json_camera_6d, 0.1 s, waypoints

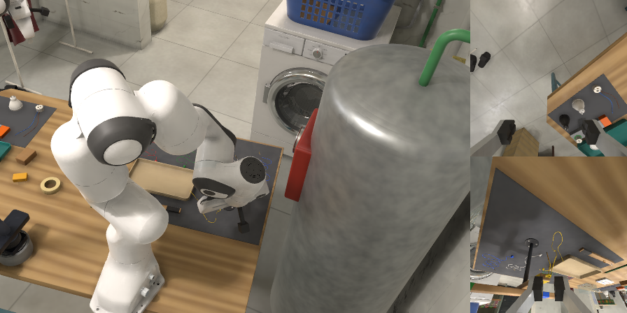R -22 141 1369, -23 38 89, -91 23 -33, 13. L -803 -472 1760, -3 66 75, 55 64 -54, 80. Camera 1218, 7 -69 -72
{"right": {"position": [-0.022, 0.141, 1.369], "rotation": [0.330, 0.896, -0.298, -0.915, 0.225, -0.335], "gripper": 0.013}, "left": {"position": [-0.803, -0.472, 1.760], "rotation": [0.836, -0.394, 0.381, 0.547, 0.640, -0.540], "gripper": 0.080}}

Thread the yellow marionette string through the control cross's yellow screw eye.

{"right": {"position": [-0.020, 0.147, 1.371], "rotation": [0.305, 0.914, -0.267, -0.926, 0.219, -0.307], "gripper": 0.013}, "left": {"position": [-0.803, -0.472, 1.760], "rotation": [0.844, -0.386, 0.373, 0.536, 0.645, -0.545], "gripper": 0.080}}
